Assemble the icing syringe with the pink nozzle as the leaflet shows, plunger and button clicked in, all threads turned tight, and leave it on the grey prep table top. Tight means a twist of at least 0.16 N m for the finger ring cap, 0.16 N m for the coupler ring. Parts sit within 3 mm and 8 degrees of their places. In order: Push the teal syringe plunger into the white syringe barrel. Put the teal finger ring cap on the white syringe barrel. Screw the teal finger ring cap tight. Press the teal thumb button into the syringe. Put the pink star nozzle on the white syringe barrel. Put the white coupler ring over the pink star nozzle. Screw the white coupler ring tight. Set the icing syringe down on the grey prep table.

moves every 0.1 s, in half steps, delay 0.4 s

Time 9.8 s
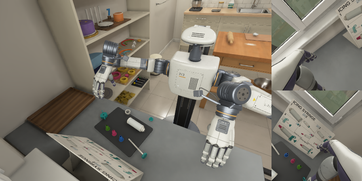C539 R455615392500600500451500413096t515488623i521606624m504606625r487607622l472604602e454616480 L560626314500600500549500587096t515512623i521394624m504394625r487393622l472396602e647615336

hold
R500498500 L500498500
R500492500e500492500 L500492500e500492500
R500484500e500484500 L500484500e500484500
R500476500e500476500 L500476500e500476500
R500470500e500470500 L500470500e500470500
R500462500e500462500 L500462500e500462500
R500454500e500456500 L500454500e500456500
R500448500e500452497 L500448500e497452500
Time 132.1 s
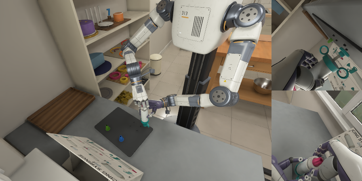C539 R503644388505600500515500401032t514522624i524569625m507569625r490543556l478542551e484600492 L504664388445496417583495445036t515480624i521429625m504429626r487428621l472432609e598614368

R503502500501592501500e567534440
R503502500501548501500
hold
hold
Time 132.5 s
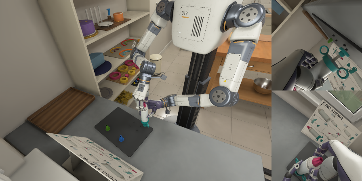C539 R503644388504600497433501426032t515522624i524569625m507569625r490543556l478542551e505617486 L504665388445496417583495445036t515480624i521429625m504429626r487428621l472431609e598614368

hold
Rt502513497i499493498m499494498
Rt501504500i500498500m500498500
Rt500499500i500501500m500501500
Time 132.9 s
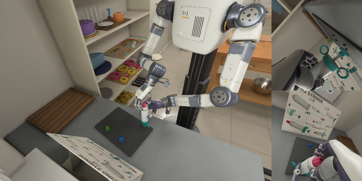C539 R503644388503600497413501450032t515522624i524569625m507569625r490543556l478542551e509618481 L504665388445496417583496445036t515480624i521429625m505429626r487428621l473432609e598615368

Rt500497500i500504500m501504500
Rt500495500i500506500m500507500
Ri500507500m500507500r500500503l500500503
Rt500498500i500504500m499504500r500499504l501498505
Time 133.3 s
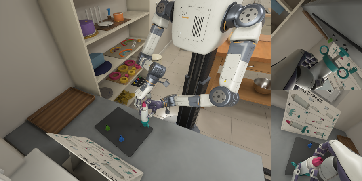C539 R504644388502600497413500450032t515522624i524569625m506569625r490543556l478542551e508618481 L504664388445496417583496445036t515480624i521429625m505429626r487428621l473432609e598615368

Rr500496505l501497506
Rr500498506l500499503
Rr500500504l500500502
R500498500500490500500r500501503l500500502
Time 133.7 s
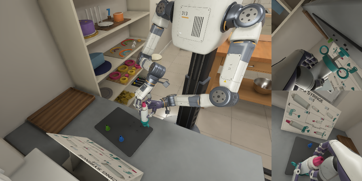C539 R503645388502600497413501450045t515516625i524576625m507576625r490543558l478542552e509618481 L504664388445496417583496445036t515480624i521429625m504429626r487428621l472432609e598615368

R500498500500452500500r500500502
R499500501500412500500e424462556
R497502503497390500500r500499501l500500501
R499500501496384498500
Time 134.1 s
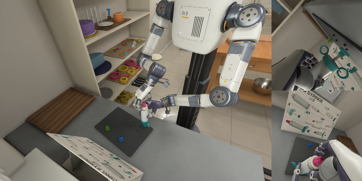C539 R504645388502600497413501450045t515517624i524576625m506577625r490540563l478540557e509618481 L504664388445496417583496445036t515480624i521429625m504429626r487428621l472432609e598615368

R500498500497384497500r500500501
R499498499499386499500l501499501
R499498499496390498500
R499498499496392498500
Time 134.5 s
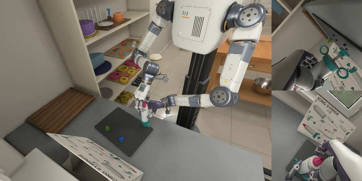C539 R504645388503600499456500410045t515517624i524576625m506577625r490540566l478540559e492609492 L504664388445496417583495445036t515480624i521429625m504429626r487428621l472432609e598614368

R499498499497394497500
R499498499499394499500
R501500499499390499500
R501500499499386499500
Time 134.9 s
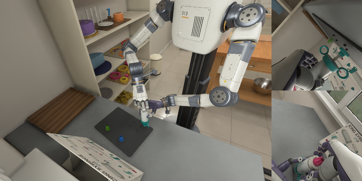C539 R504645388504600501531500405045t515517624i524576625m506577625r490540566l479539560e479595490 L504664388445496417583495445036t515480624i521429625m504429626r487428621l472432609e598615368

R503500497499384499500
R501498499499382499500e519462385
R503498500499382499500e523454383
R501498501500382500500
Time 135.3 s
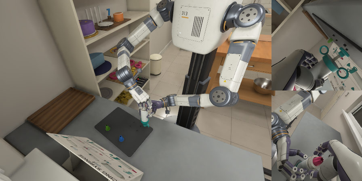C539 R503645388503600502586499450045t515517624i524576625m506577625r490540566l479539560e478590474 L504664388445496417583495445036t515480624i521429625m504429626r487428621l472432609e598615368

R503498500500410500500
R500498500501454501500
R499500501
R499500501501498501500 Lr501505498l499502500
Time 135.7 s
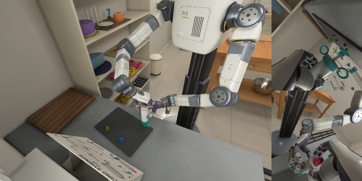C539 R504645388502600502596498527045t515517624i524576625m506577625r490540566l479539560e482583453 L504664388445496417583495445036t515480624i521429625m504429626r487428621l472432609e598615368

hold
Rt500505500i500495500m500495500
R503498500499500499500 Lr501504499l501500500
R503498500496500498500t500505500m500495500
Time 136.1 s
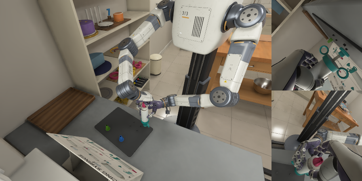C539 R504644388501600503584498555045t515517624i524576625m506577625r490540566l479539560e485581448 L504664388445496417583495445036t515480624i521429625m504429626r487428621l472432609e598615368

R501498501496500498500t500505500i500495500m500495500
Rt500499500m500495500
Rt500499500i500501500m500495500 Lr500504499l500502500
R500500500t501507499i499499500m500499500r500500499
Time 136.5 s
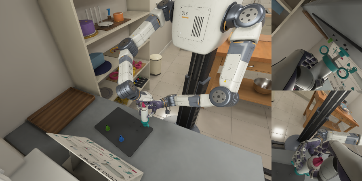C539 R504644388501600502584498555037t515520625i524572625m506573625r490540566l479539560e484581448 L504664388445496417583496445036t515480624i521429625m504429626r488428621l472432609e598614368

Rt501517497i499496499m500497499r500500497l500500498
Rt501518496i499493499m500496498l501500497
Rt500513498i500494499r500500497
R500500500500510500500t501514497i499493498m500493497r500500497l501500497
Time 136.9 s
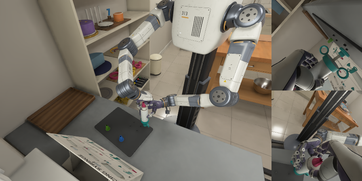C539 R504644388501600501584498555035t515519625i524570625m506569626r490540566l479539560e484581449 L504664388445496417583496445036t515480624i521429625m504429626r488428621l472431609e598615368

R500500500500548500500i499492498r500500497e481510539
R500500500501590499500r500500497l500500497
R499500501501612499500t502516496r500500497
R499500501501618499500t502518495i499492498m500492497l500500498e469528611
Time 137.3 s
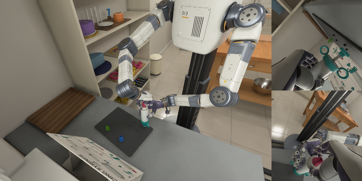C539 R504644388501600501584498555032t515523624i524571626m506570626r490540563l479539557e484581449 L504664388445496417583496445036t515480624i521429625m504429626r488428621l472432609e598615368

R499500501500618500500t503520495i499491498m500491497r500501497l500501498
R500500500500618500500
R503500500500618500500
R503500500500618500500r499501499l500501499e516544588
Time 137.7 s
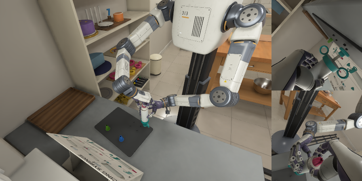C539 R504644388502600501600498509032t514523624i524570625m506570625r491540560l479539554e479585461 L504664388445496417583496445036t515480624i521429625m504429626r488428621l472432609e598614368

R500498500500612500500e533554571
R500500500500608500500
R501498499500608500500r500501499l500501499
R501500499501614501500
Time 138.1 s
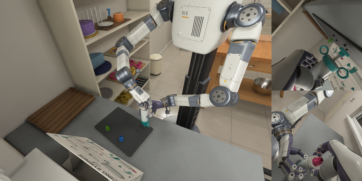C539 R503645388502600501575500434032t514523624i524570625m507570625r491541557l479540552e475589481 L504664388445496417583496445036t515480624i521429625m504429626r488428621l472432609e598614368

R501500499501618501500
R501500499501618501500
R500500500503618503500
R500500500503618503500
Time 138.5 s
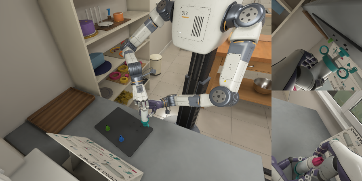C539 R503645388502600501511500401032t514523624i524570625m507570625r490542557l478541551e482599492 L504664388445496417583495445036t515480624i521429625m504429626r488428621l472432609e598614368

R500498500503584503500
R501498499501540504500
Rt504520495m499491497r500501500
R499500501
